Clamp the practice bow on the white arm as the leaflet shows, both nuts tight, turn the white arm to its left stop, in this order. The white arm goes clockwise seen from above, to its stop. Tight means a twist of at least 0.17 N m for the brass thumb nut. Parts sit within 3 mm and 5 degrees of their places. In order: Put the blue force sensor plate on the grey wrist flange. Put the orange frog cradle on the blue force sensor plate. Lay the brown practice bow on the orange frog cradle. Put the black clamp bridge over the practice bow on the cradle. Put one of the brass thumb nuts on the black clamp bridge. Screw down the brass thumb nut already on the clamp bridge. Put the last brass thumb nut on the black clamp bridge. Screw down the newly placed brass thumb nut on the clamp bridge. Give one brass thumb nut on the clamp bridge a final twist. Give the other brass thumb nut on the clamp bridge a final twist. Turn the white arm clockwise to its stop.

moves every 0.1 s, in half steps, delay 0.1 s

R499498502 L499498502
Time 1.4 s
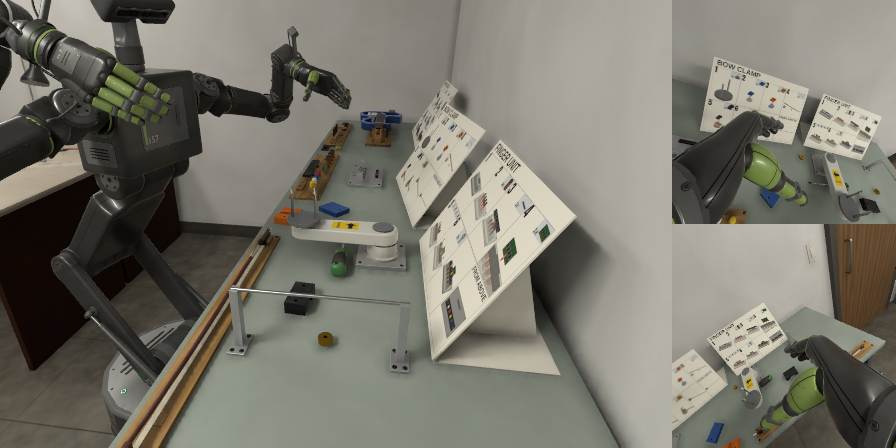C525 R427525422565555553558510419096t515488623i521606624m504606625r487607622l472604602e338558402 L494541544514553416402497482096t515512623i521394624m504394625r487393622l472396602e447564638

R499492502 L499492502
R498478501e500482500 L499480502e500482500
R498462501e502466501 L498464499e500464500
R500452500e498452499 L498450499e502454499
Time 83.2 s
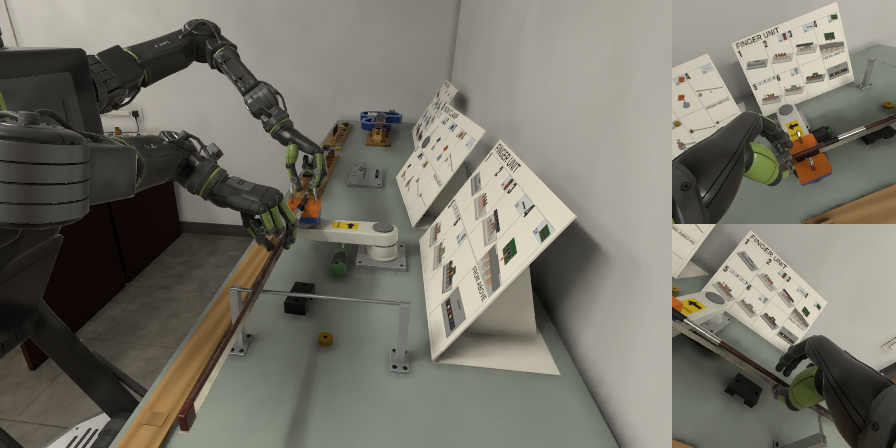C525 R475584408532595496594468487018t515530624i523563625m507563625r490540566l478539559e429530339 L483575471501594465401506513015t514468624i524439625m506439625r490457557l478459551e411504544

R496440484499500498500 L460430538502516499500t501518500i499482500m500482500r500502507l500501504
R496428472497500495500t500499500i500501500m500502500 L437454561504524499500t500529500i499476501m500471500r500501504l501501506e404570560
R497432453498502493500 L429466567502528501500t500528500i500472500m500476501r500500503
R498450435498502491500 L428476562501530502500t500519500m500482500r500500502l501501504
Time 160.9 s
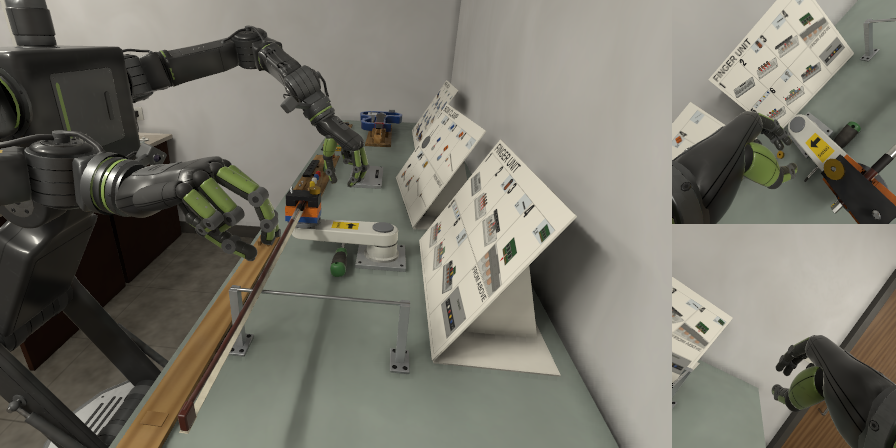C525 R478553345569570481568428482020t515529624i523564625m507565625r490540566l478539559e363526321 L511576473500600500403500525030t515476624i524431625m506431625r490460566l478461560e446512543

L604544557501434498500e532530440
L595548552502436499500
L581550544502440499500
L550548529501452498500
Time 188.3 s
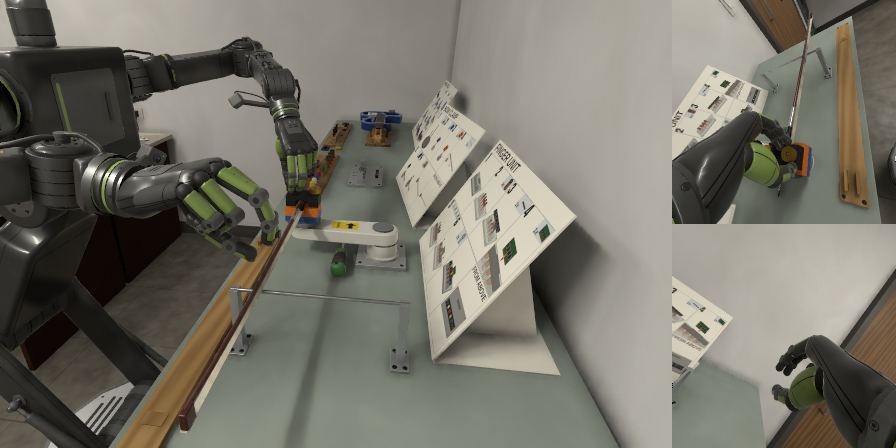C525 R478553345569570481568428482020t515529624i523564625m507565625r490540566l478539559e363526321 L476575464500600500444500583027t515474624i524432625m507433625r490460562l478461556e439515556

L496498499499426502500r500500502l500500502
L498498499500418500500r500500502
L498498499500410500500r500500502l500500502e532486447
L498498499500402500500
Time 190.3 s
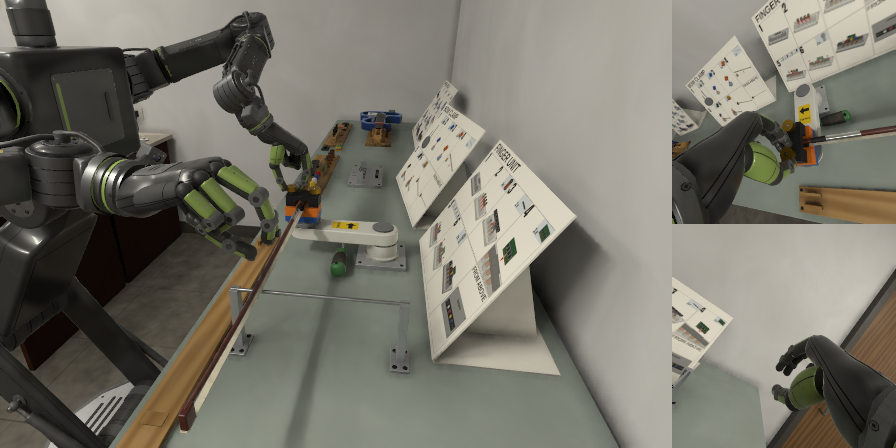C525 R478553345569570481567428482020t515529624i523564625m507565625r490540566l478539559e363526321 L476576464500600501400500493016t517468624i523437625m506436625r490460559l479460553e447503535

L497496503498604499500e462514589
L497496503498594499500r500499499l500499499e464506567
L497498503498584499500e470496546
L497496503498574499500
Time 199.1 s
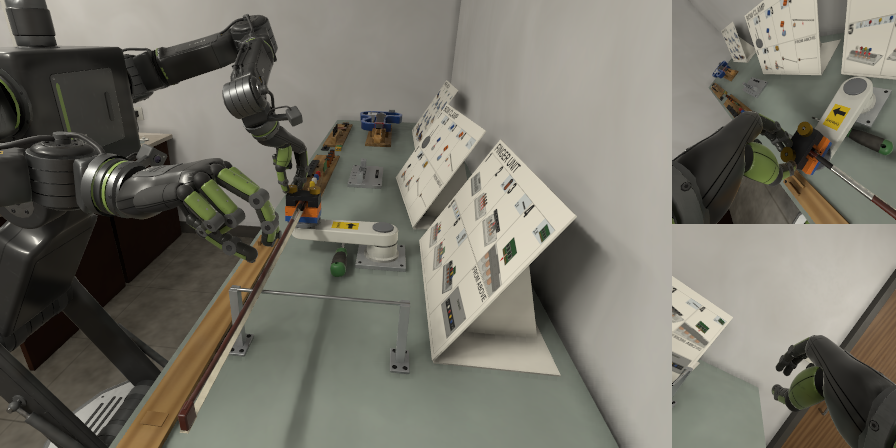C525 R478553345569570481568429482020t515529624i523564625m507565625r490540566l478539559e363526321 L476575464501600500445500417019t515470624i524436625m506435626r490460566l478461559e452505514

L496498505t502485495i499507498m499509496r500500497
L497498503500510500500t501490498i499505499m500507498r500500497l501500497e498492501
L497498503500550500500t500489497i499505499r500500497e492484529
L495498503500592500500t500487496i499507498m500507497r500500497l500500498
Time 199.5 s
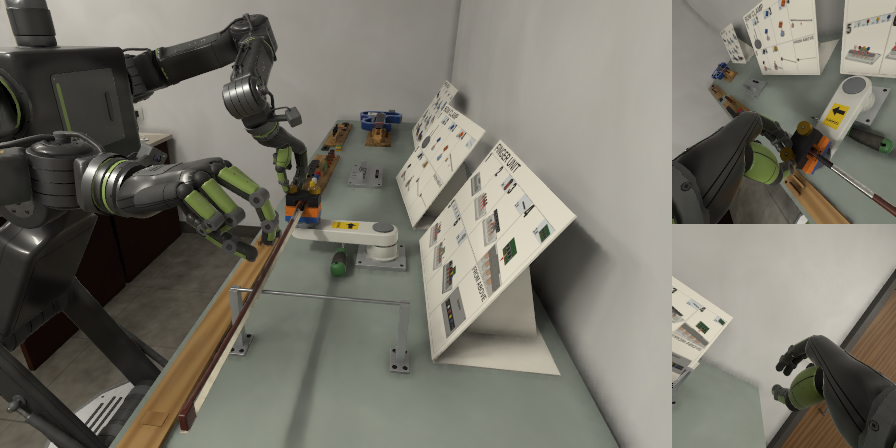C525 R478553345569570481567428482020t515529624i523564625m507565625r490540566l478539559e363526321 L476576464500600500432500426017t516468624i523437625m506436625r490460562l479461556e451503517

L494498505498610499500t499490497i499505499m500506498r500500497l500500498
L494498505498612499500t499489496i499506498m500507497l500500498e474498597
L495498503500612500500t499488496i499507498m500508497r500499497l500499498
L495498503500610500500t499486496i499508498l500499498
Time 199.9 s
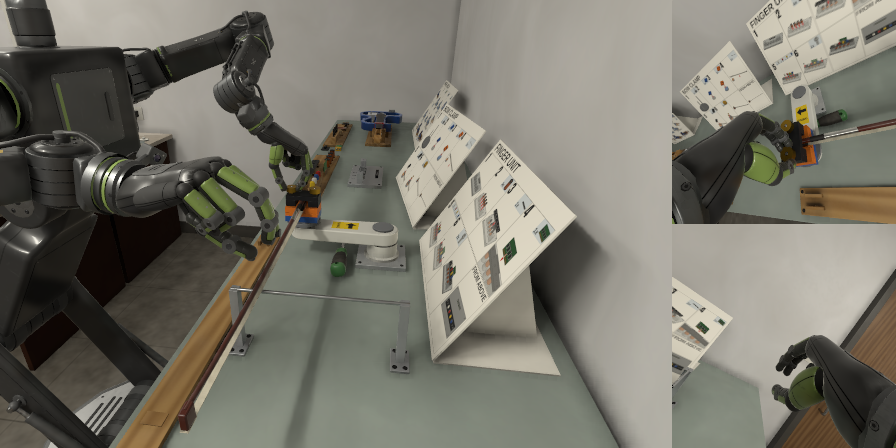C525 R478553345569570481567428482020t515529624i523564625m507565625r490540566l478539559e363526321 L476576464500600500400500500017t516468624i524437625m506436625r490460559l479460553e446503537

L497498503498600499500e463516585
L496498505498590499500m500509497r499499499l500499499e464498560
L496498505498580499500l500499499
L497498503498570499500
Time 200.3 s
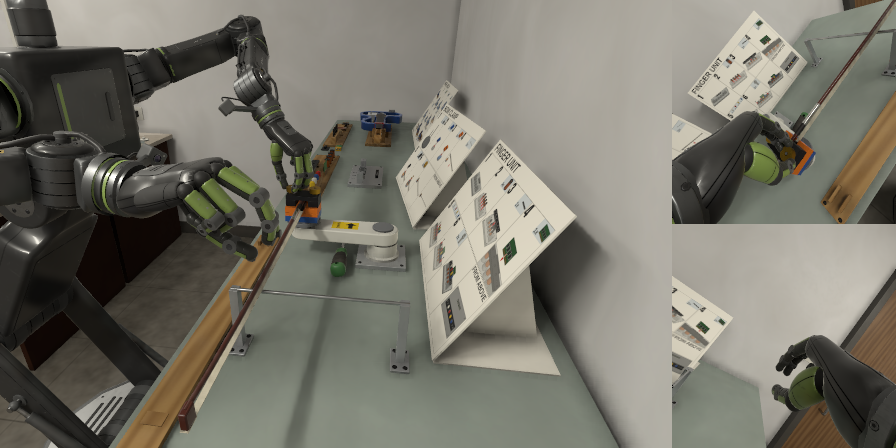C525 R478553345569570481568428482020t515529624i523564625m507565625r490540566l478539559e363526321 L476576464500600501423500563016t515467624i524437626m507435626r490458557l478459551e439504550

L499498504498564499500t499489496i499507497m499509496r500499499
L501498504498562499500t500490497i499506498m499508497
L501498504500562500500t500491497i499505498r500499499e506552514
L501498502500564500500t500488496i499506498m500508497e513578512
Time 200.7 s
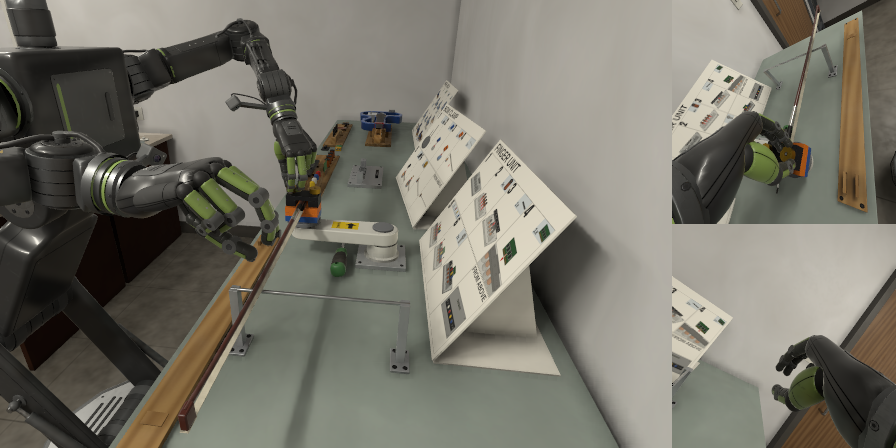C525 R478553345569570481567428482020t515529624i523564625m507565625r490540566l478539559e363526321 L476576464501600501461499592017t515468624i524437625m506436626r490458556l478458551e439509554

L501498502498566501500t499489496m500507497e516584503
L501498502498578501500t499490497i499505499m500506498r500499500e524586482
L499498504500592500500t499488496i499506498m500507497
L499498502500604500500t500486496i499507498m500508497
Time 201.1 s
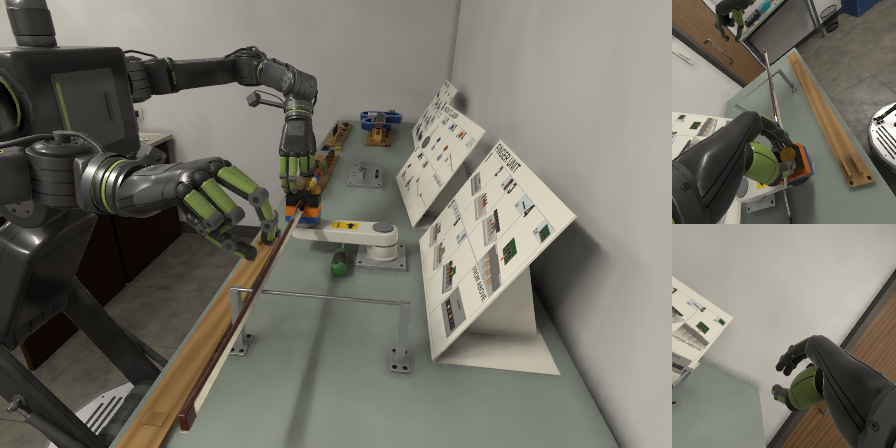C525 R478553345569570481568428482020t515529624i523564625m507565625r490540566l478539559e363526321 L476576465500600500519500598017t515468624i523437625m506436626r490457556l478458551e444526551

L499498502500610500500
L499498502500612500500t500493498i499503499m500504498
L498498501500612500500t500500499i500499500m499500500e541498393
L498496501500568500500t500502500i500497500m500498500
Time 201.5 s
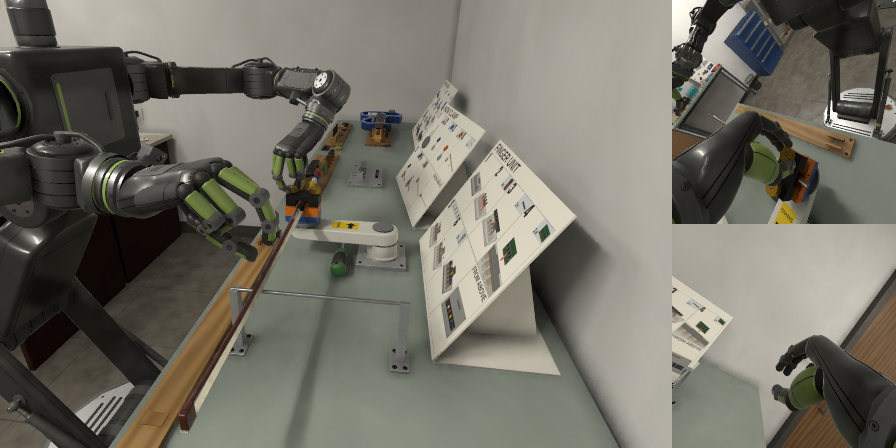C525 R478553345569570481568429482020t515529624i523564625m507565625r490540566l478539559e363526321 L476575465500600499585501552018t515469624i523437625m506436625r490457556l478458551e452529531

L498494501502488499500t500503500i500496500m500496500
L497496503502432499500
L496498505500414500500e473498573
L497500503500414500500t500496501i500503501m500505500r500503510l501503509
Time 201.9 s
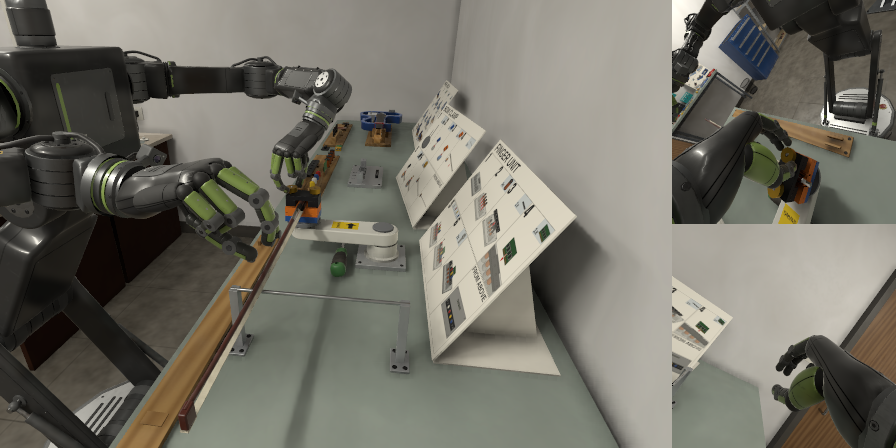C525 R478553345569570481567428482020t515529624i523564625m507565625r490540566l478539559e363526321 L476575465500600500565500576025t515472624i523433625m506432625r490457556l478458551e449529540

L499500502500412500500t500497501
L498500499498430499500t500496500i500505500m500505500
L498498499498466499500t500497499i500502499m500502499l500500501e486492525
L499498502t501491497i500504498m500504497r500500498l500499498
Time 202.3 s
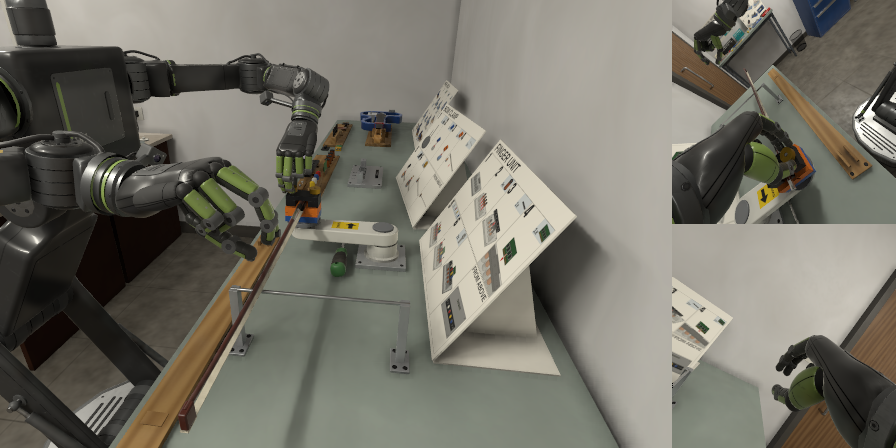C525 R478553345569570481567428482020t515529624i523564625m507565625r490540566l478539559e363526321 L476575464500600500523500597019t515470625i524437626m506435626r490460566l479461560e444527550

Lr500500497l501500497
Lt501491497i499503499m500505498r500500497l501499497
Lt501491497r500500497
L499498502501504498500t501490497i499504499m500506498r500500497l501500498
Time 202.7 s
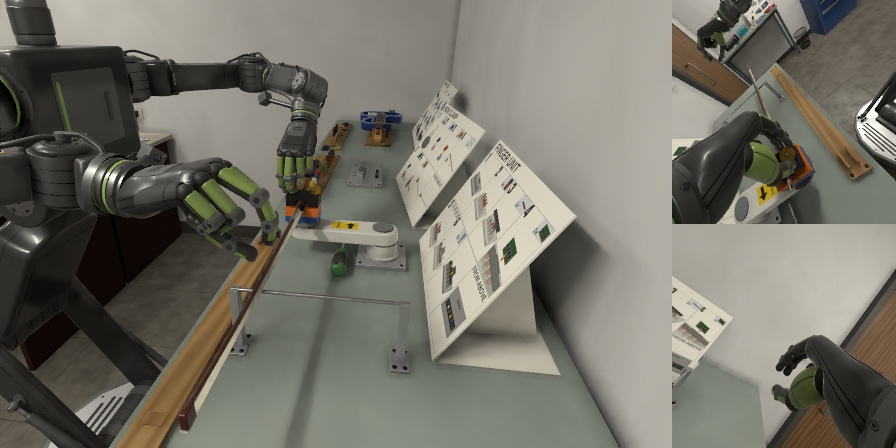C525 R478553345569570481568429482020t515529624i523564625m507565625r490540566l478539559e363526321 L476576465499600500523500597017t515468624i523437625m506435625r490460562l479460556e444527550

L499498502501534498500r500500497l500500498
L500498500500568500500r500500497l500500498
L500498500500586500500t500491497l500500498e538506428
L499496502500588500500t499493498m500504499
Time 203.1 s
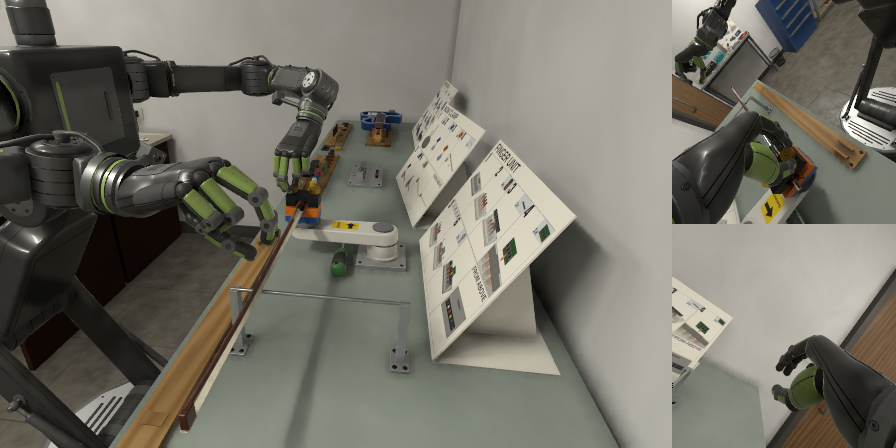C525 R478553345569570481568428482020t515529624i523564625m507565625r490540566l478539559e363526321 L476576465500600500560500580017t517468624i524437625m506436625r490460559l479460554e449529541

L498496501500588500500t499497500i500501500m500501500r500500501l500500501
L498496501500574500500t499501500i500499500m500499500
L498496501502510501500t499503500i500497500m500496500e504492487
L497496503502442501500
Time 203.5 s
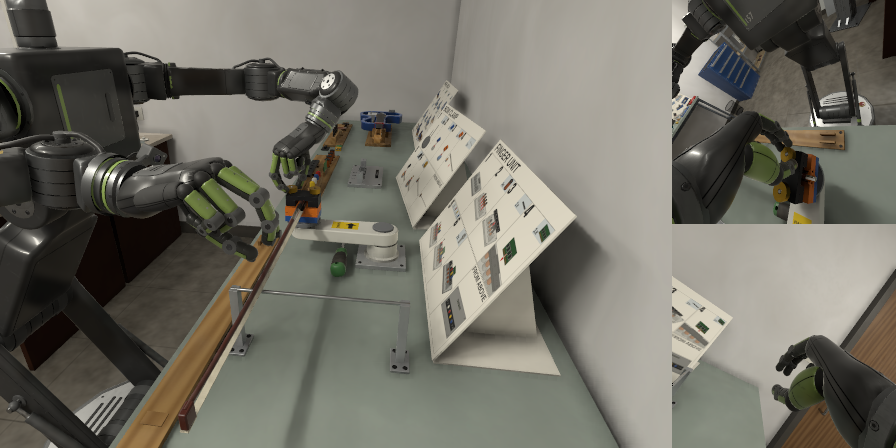C525 R478553345569570481567428482020t515529624i523564625m507565625r490540566l478539559e363526321 L477575464500600500588500548021t517471624i524436625m506434625r490460560l479460554e453529530

L496496505500408500500m500498500
L496496505500402500500i500499500r500500501l500500501e465492584
L497496503500402500500t499501500i500499500r500500502l500500502
L498496501500408500500t499502500i500499500l500500503
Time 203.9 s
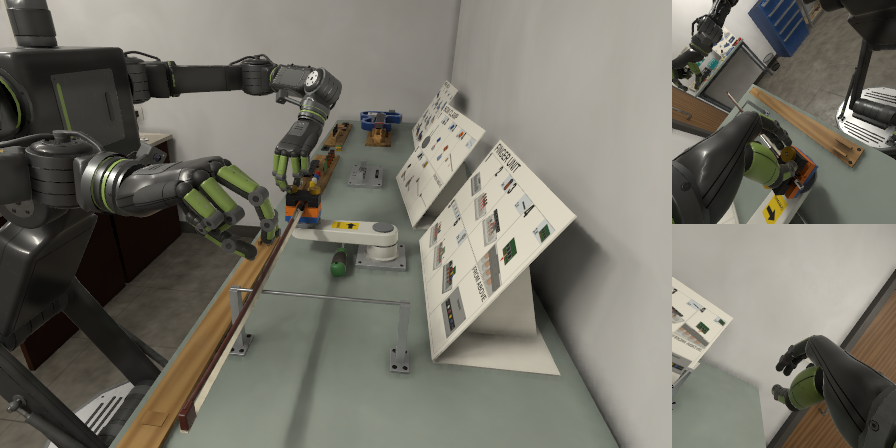C525 R478553345569570481567428482020t515529624i523564625m507565625r490540566l478539559e363526321 L476575465500600500536500593024t516472624i524434625m506432625r490460561l478461555e446527547

L496498499498442499500i500499500r500500502l501501502
Lr500500502l500500502
Lt500501500r500500502l500500502
Lr500500502l500500502
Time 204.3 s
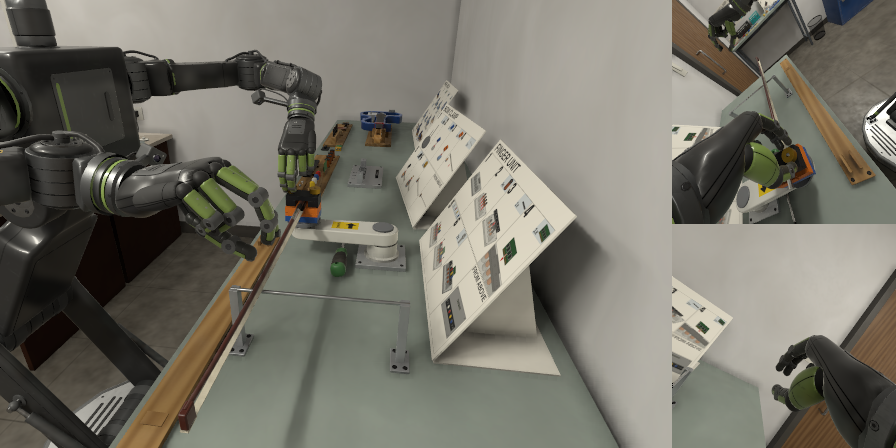C525 R478553345569570481567428482020t515529624i523564625m507565625r490540566l478539559e363526321 L476575464500600500511500599026t515473624i524433625m506432625r490460564l478461558e443526552

Lr500500502
hold
L497498503r500500501
L496500505
hold
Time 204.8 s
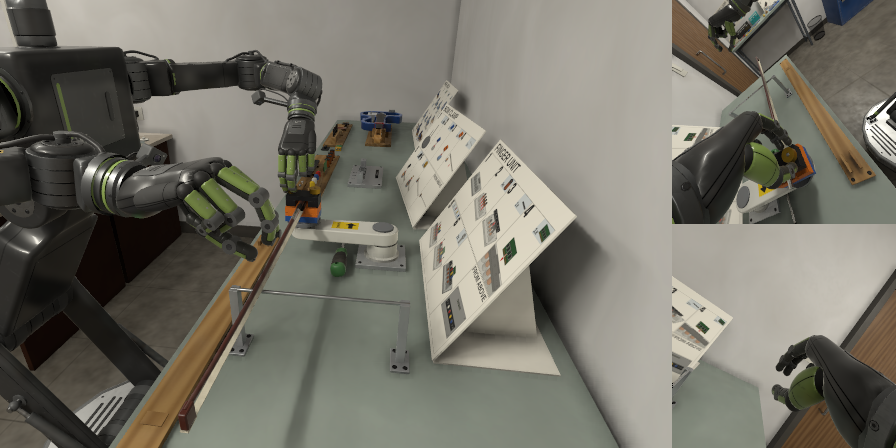C525 R478553345569570481567428482020t515529624i523564625m507565625r490540566l478539559e363526321 L476575464500600500511500599027t515474624i524433625m506432625r490460566l478461559e443526552

hold
L499498502
hold
L498496501500482500500
L498496499500450500500e484466520
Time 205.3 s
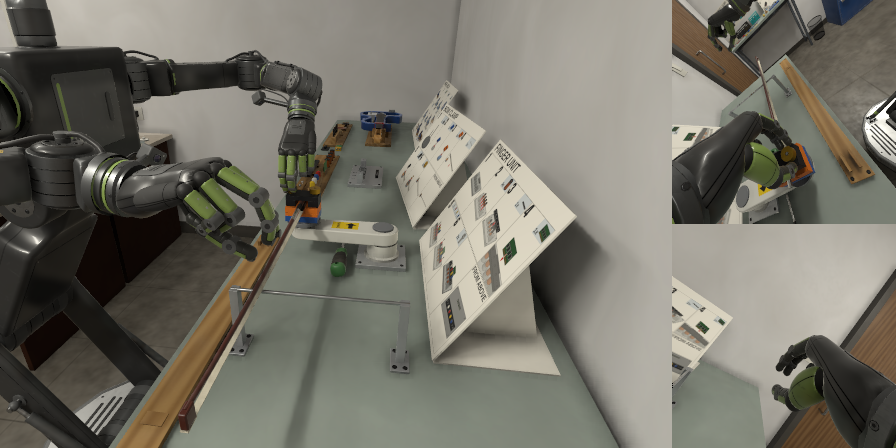C525 R478553345569570481568428482020t515529624i523564625m507565625r490540566l478539559e363526321 L476575465500600500506500600027t515474624i524433625m506432625r490460566l478461559e442526553

L498496501500428500500
L496496501500426500500
L496496501498428499500
L496498499500430500500e500466492
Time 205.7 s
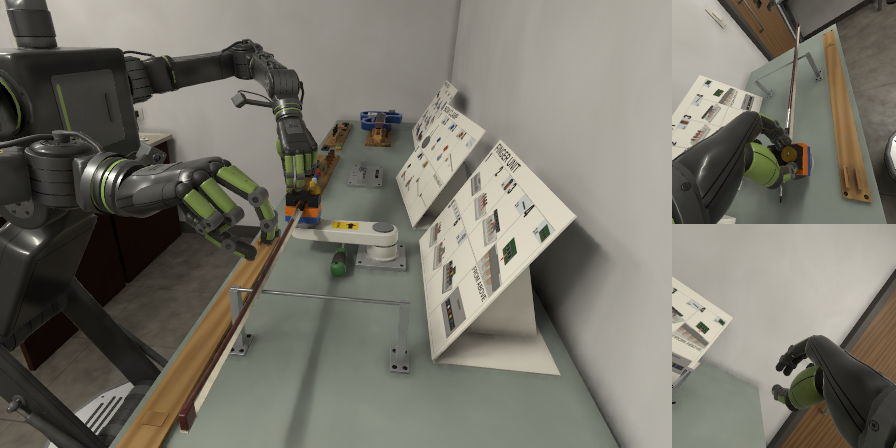C525 R478553345569570481567428482020t515529624i523564625m507565625r490540566l478539559e363526321 L476575465500600500453500588027t515474624i524433625m506432625r490460566l478461559e439517556

L496498499499428502500
L498498499499422502500e516480473
L498500499500416500500
L498498499500408500500e534484439
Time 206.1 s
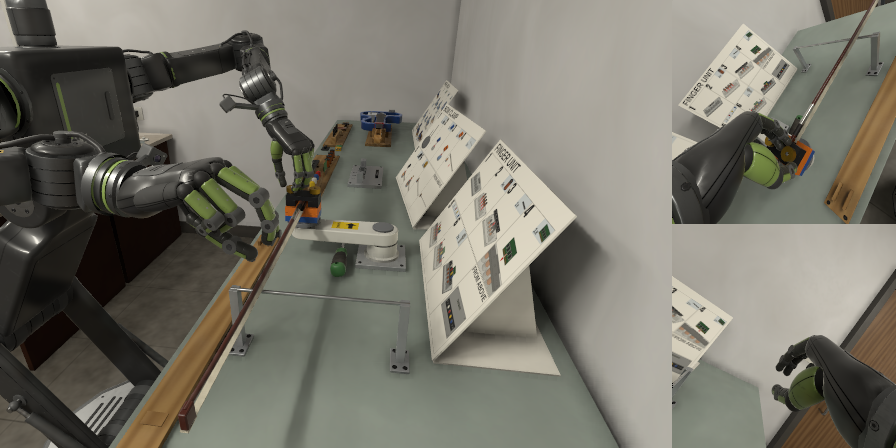C525 R478553345569570481567428482020t515529624i523564625m507565625r490540566l478539559e363526321 L476575464500600500413500549027t515474624i524433625m506432625r490460566l478461559e442513551

L498498499500400500500
L500498500502398501500
L500500500502398501500e538492403
L499502502501398502500
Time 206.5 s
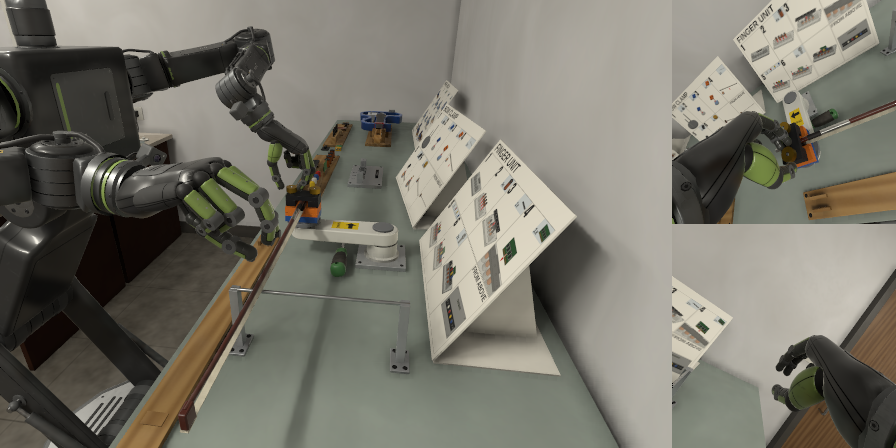C525 R478553345569570481567428482020t515529624i523564625m507565625r490540566l478539559e363526321 L476575464500600499403500476027t515474624i524433625m506432625r490460566l478461559e450510533

L499502502501398502500t500496500i500504500m500505500e523494405
L499504502503396503500e510464401
L499500504504420501500i500504500m500505500e499452418
L498496501502460501500t500500501i500505500m500499500e495468459
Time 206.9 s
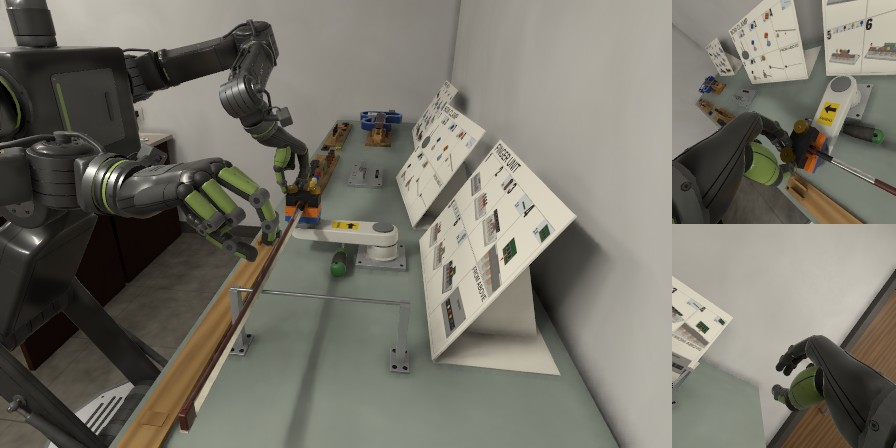C525 R478553345569570481568429482020t515529624i523564625m507565625r490540566l478539559e363526321 L477576464500600500441500419020t515471624i524436625m506436626r490460566l478461559e452505515

Lt500502500
L497498503t501495499i499503499m500504499
Lt501485495i498507497m499510496r500500498l501499498
Lt501486496i499506497m500508497r500500497
